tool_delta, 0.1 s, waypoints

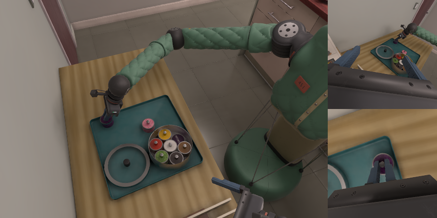R -273 888 579, -43 89 -13, -30 -1 95, 14. L 107 610 139, -82 33 46, 50 3 87, 110. Camera 950, 0 82 57, 100 1 0

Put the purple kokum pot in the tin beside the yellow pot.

R481476451500500500492 L500500500500500500500
